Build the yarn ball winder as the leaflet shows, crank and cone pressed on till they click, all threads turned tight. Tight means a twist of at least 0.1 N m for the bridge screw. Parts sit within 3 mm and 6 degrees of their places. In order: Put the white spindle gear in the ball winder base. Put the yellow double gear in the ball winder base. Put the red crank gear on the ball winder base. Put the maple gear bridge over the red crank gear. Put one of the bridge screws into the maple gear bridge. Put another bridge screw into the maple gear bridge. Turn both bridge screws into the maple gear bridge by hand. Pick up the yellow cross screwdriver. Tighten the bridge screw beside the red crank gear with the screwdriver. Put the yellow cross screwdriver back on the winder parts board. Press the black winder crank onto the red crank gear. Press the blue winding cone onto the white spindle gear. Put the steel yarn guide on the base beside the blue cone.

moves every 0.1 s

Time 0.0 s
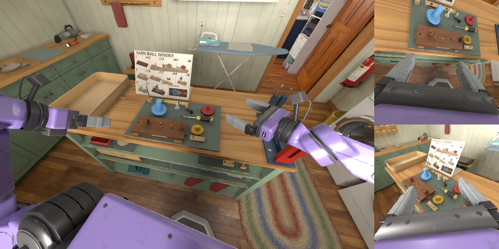C549 R544570329441523577578490562094e630547223 L427576321535574557593481468094e380604250 E519549

hold
B501500504
B505500515
B510500531
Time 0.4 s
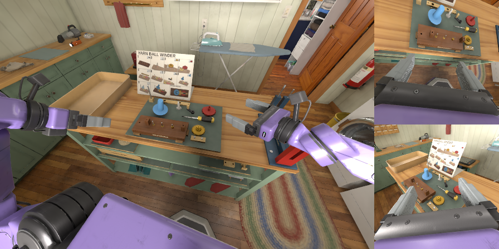C548 R544570329441523577578490562094e630547222 L427576321535574557593481468094e380604252 E519549

L499501501 B515501546
R499501503 B519501559
B523501569
R498500501 L499500500 B525502576
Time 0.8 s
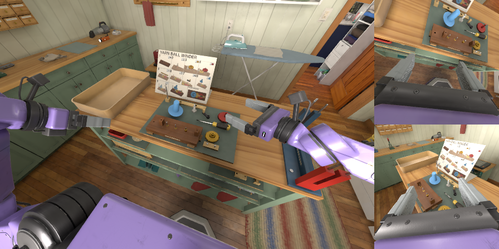C549 R544570329441523577578490562094e630547218 L427576321535574557593481468094e381604252 E519549

B527502580
L499500500 B527502579
B525502574
B522502569
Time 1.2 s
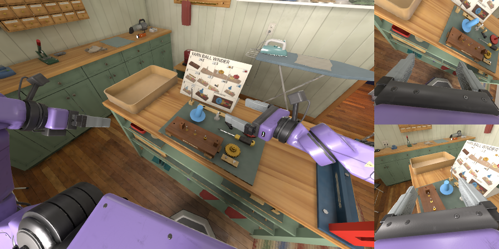C549 R544570329441523577578490562094e630547218 L426576321535574557593481468094e381604251 E519549

B519501559
B516501545
B511500531
R502500499 B505500516
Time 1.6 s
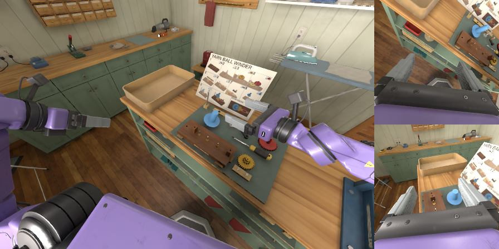C549 R544570329441524577578490562094e630547222 L426576321535574557593481468094e381604250 E519549

L502499500
hold
hold
R501500500
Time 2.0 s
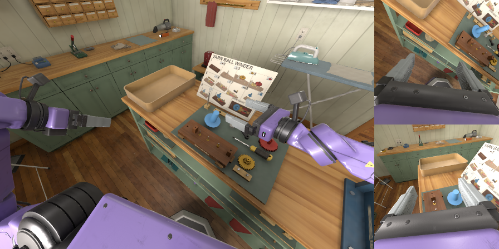C549 R544570330441523577578490562094e630547223 L427576321535574557593481468094e380604251 E519549

hold
L500500500
hold
hold
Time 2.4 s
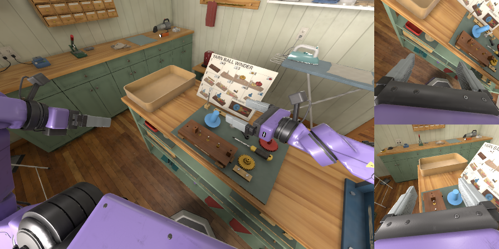C549 R544570329441523577578490562094e630547223 L427576321535574557593481468094e380604250 E519549

hold
hold
E494499
E473496
E443492
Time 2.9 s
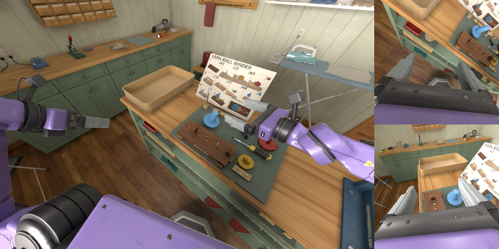C548 R542570330439523576576490564094e630547226 L425576319534574558594481470094e380604247 E518549

E416489
E407488
E422490
hold
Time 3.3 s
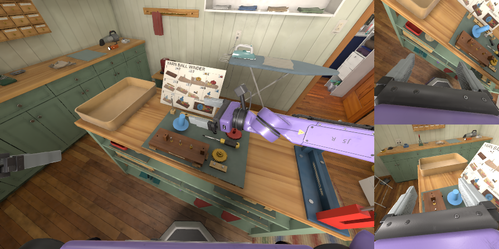C546 R507571337418523552551490586094e625548267 L400577288513574566598481503094e381605205 E499546

hold
hold
hold
hold
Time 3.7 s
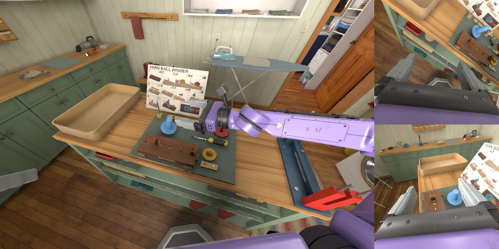C545 R498571337414523545544490589094e621548277 L395577280507574566598481511094e383605196 E494546

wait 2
R501505507499501500500
R503512516498502499500
R505526531495507496500
R508539542492511494460
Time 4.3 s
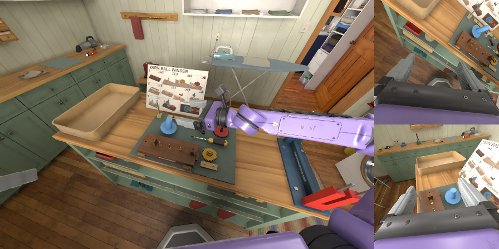C545 R499575342416526547546492588091e620549279 L395577280507574567598481511094e383605196 E494546

R509547548489516491460
R510551549487518490470
R510550547486520489500
R510549545485521489500
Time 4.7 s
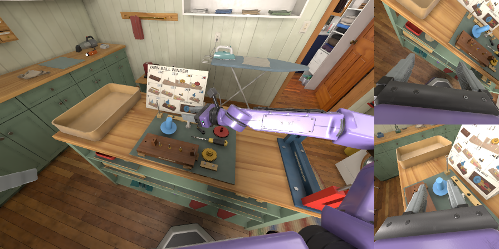C545 R502590356428541556561497579046e615549286 L395577279507574566598481511094e383605196 E494546

R510549543485521489500
R511549543485522489500
R510551544485521488500
R510552544486521489500
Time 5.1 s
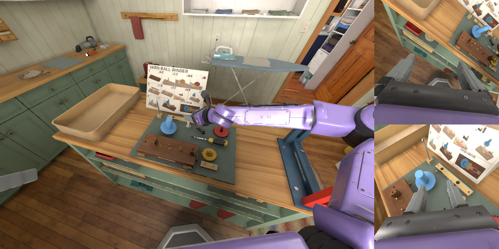C545 R504605369446557562576501565046e605547295 L395577279507574566598481511094e383605196 E494546

R508550541488518490500
R506546536490515492500
R503537528493510494500
R501528520
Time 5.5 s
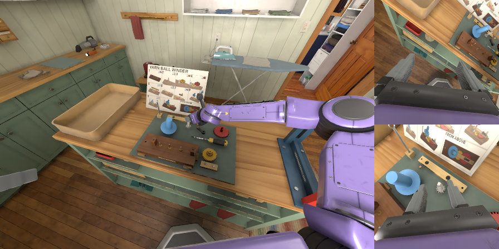C545 R506618380461567562585500553046e594548303 L395577279507574566598481511094e384605195 E494546

R500517511
R500510505
R500503502
hold
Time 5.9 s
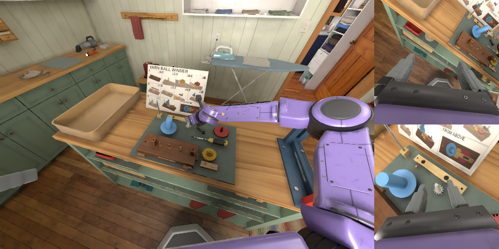C545 R506621382462568562585500552046e590550305 L395577280507574566598481511094e384605196 E494546

hold
R498506502
R497512504
R495519507
R493523509
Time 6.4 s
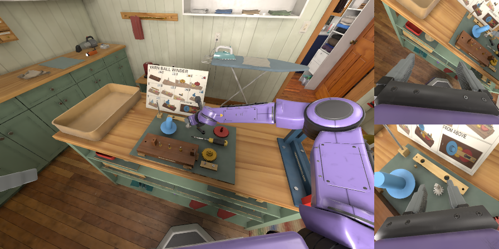C545 R505625383462568562585500552046e589552306 L395577280507574566598481511094e383605196 E494546

R493524510
R493523510
R494520509
R495516507
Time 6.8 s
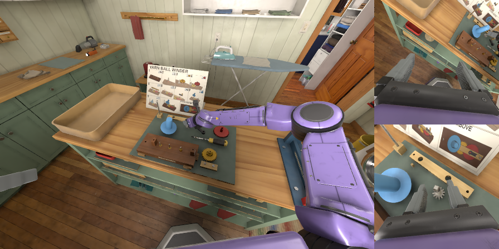C545 R503632386462569562585500552046e586556309 L395577279507574566598481511094e384605196 E494546

R497510505
hold
hold
hold
hold
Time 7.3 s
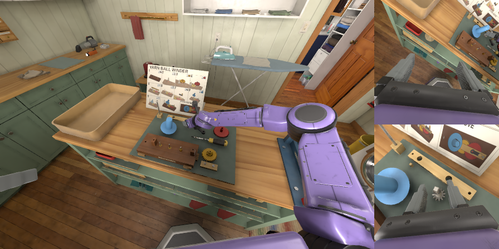C545 R502634387462568562585500552046e584558309 L395577280507574566598481511094e384605196 E494546

R500500500500500501460
R500500500500500500460
R500500500500500500472
hold
hold
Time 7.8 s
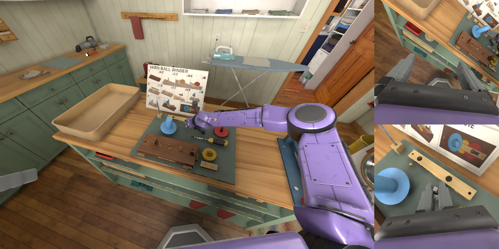C545 R502634387462568562585500552014e584558309 L395577280507574566598481511094e384605196 E494546

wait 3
R500491500
R500481499
R496465495500499500500
R490454489500497500500
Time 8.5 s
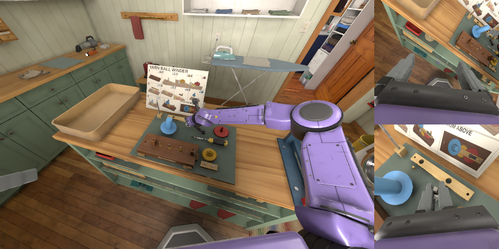C545 R502628387462568562585500552014e585556309 L395577279507574566598481511094e384605195 E494546

R480450477500494500500
R470453466500492500500
R461461456499490500500
R455470451499489500500
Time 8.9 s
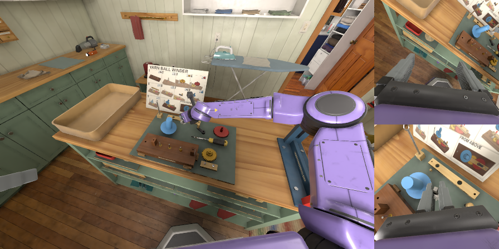C545 R493614377457568559581500559014e585547306 L395577280507574566598481511094e383605196 E494546

R452478447500489500500
R451485446500489500500
R451491444500489500500
R451496445500490500500
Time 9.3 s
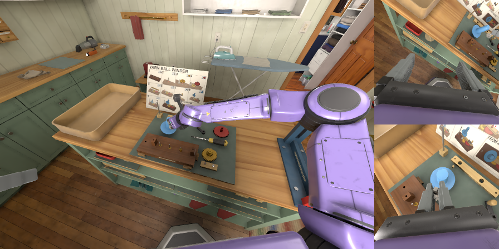C545 R479609361451568554574500567014e581542305 L395577280507574566598481511094e384605196 E494546

R455501449500491500500
R460506455500493500500
R470512466
R479518476
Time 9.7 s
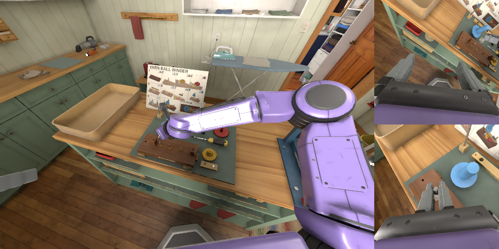C545 R467611348447568551569500572014e573541306 L395577280507574566598481511094e384605196 E494546

R488520487500498501500
R494520494
R498514498
R500508499
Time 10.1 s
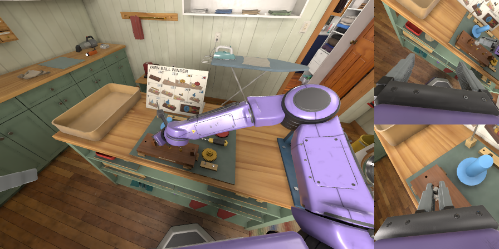C545 R465617346446568550568500573014e570544308 L395577279507574566598481511094e384605196 E494546

hold
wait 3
R500501501
R499501502500500499500
R498503502
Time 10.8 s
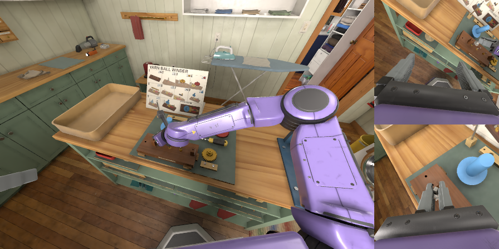C545 R465617346446568550568500573014e570545308 L395577280507574566598481511094e384605196 E494546

R499505502
R499506501
R500507500
R500507500
